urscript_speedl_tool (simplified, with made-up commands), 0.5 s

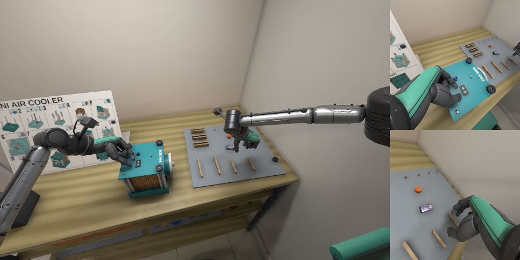R 203 502 438, 1 100 -1, 86 0 51, 37, tips 15 21 124, 24 72 126, 6 73 126, -10 40 66, -21 39 60. L -225 445 328, 60 77 -22, -4 -25 -97, 6, tips 15 -32 125, 16 -61 124, 6 -44 74, -10 -40 66, -22 -39 59. Base. Head -14 41. Camera 611, 0 68 74, 100 0 0

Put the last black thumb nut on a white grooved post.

right: speedl(in_tool([-0.070, 0.132, 0.034, 0.01, 0.00, 0.72]), a=5)
right: rq_move(158)
right: set_thumb([0.000, 0.000, 0.000])
right: set_index([0.000, 0.000, 0.000])
right: set_middle([0.000, 0.000, 0.000])
right: set_ring([0.000, 0.000, 0.000])
right: set_little([0.000, 0.000, 0.000])
left: speedl(in_tool([0.000, 0.000, 0.000, 0.00, 0.00, 0.00]), a=5)
left: rq_move(200)
left: set_thumb([0.000, 0.000, 0.000])
left: set_index([0.000, 0.003, 0.001])
left: set_middle([0.000, 0.000, 0.000])
left: set_ring([0.000, 0.000, 0.000])
left: set_little([0.000, 0.000, 0.000])
set_base([0.000, 0.000, 0.000])
set_head([0.00, 0.00])
